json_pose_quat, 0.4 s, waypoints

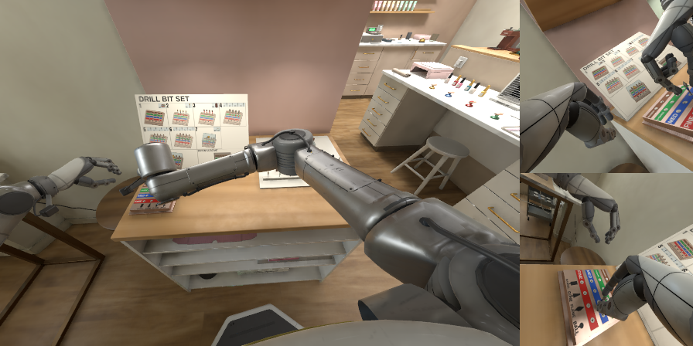R 591 232 47, 6 4 -100, 82 57 7, 6, tips 16 34 135, 17 64 136, 7 47 77, -11 43 69. L 669 382 76, 47 -33 -82, -67 47 -57, 15, tips 16 -35 134, 24 -66 136, 6 -66 135, -11 -67 131. Base. Head -14 45. Camera 134 -17 518, 68 -17 -71, -24 -97 0
{"right": {"position": [0.591, 0.232, 0.047], "rotation": [0.016, 0.464, 0.885, 0.032], "gripper": 0.006, "thumb": [0.016, 0.034, 0.135], "index": [0.017, 0.064, 0.136], "middle": [0.007, 0.047, 0.077], "ring": [-0.011, 0.043, 0.069]}, "left": {"position": [0.669, 0.382, 0.076], "rotation": [0.138, -0.438, 0.847, -0.267], "gripper": 0.015, "thumb": [0.016, -0.035, 0.134], "index": [0.024, -0.066, 0.136], "middle": [0.006, -0.066, 0.135], "ring": [-0.011, -0.067, 0.131]}, "base": [0.000, 0.000, 0.000], "head": [-0.244, 0.785]}

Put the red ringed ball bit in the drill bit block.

{"right": {"position": [0.591, 0.232, 0.049], "gripper": 0.004, "thumb": [0.016, 0.035, 0.135], "index": [0.017, 0.065, 0.136], "middle": [0.007, 0.047, 0.080], "ring": [-0.011, 0.043, 0.070]}, "left": {"gripper": 0.014, "thumb": [0.016, -0.035, 0.135], "middle": [0.006, -0.066, 0.136], "ring": [-0.011, -0.068, 0.131]}, "head": [-0.242, 0.784]}
